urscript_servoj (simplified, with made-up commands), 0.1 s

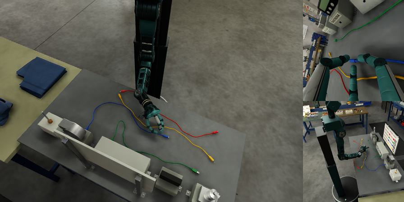R joints -1 -13 91 -65 43 -117, 469 151 46, 66 54 -53, -41 -34 -85, 25, tips 0 -20 153, 18 10 153, -18 10 152. Torso joints 750. Base. Camera 927 137 1032, -55 -5 -83, -17 98 5
servoj([-0.0177, -0.2230, 1.5936, -1.1283, 0.7485, -2.0400])
rq_move(213)
set_thumb([0.000, -0.020, 0.153])
set_index([0.018, 0.010, 0.153])
set_middle([-0.018, 0.010, 0.152])
set_torso([0.750])
set_base([0.000, 0.000, 0.0000])

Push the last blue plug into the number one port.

servoj([-0.0176, -0.2217, 1.5877, -1.1231, 0.7503, -2.0456])
rq_move(212)
set_index([0.019, 0.010, 0.153])
set_middle([-0.018, 0.011, 0.152])
set_base([0.000, 0.000, 0.0001])
